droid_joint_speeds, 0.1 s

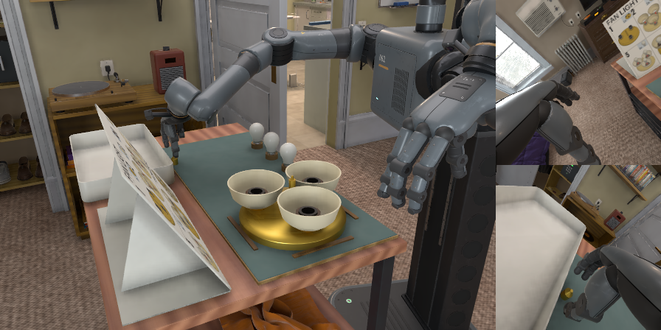R joints 91 27 -98 61 72 -96 128, 711 -155 65, 2 -9 -100, 25 -97 9, 53, tips 16 12 123, 27 81 124, 6 81 125, -13 40 66. L joints -24 67 64 121 75 -101 21, 352 572 277, 0 0 -100, -94 -35 1, 96, tips 17 13 122, 29 -106 123, 6 -107 125, -18 -107 121. Torso joints 575. Camera 630 1012 518, -11 -90 -41, -99 13 -3

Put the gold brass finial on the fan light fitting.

[0.00, -0.05, -0.01, -0.07, 0.00, 0.00, -0.03, 0.45, 0.000, 0.000, 0.000, 0.000, 0.000, 0.000, 0.000, 0.000, 0.000, 0.000, 0.000, 0.000, 0.00, 0.01, -0.03, -0.03, -0.01, 0.02, -0.01, 0.00, 0.000, 0.000, 0.000, 0.000, 0.000, 0.000, 0.000, 0.000, 0.000, 0.000, 0.000, 0.000, 0.000]
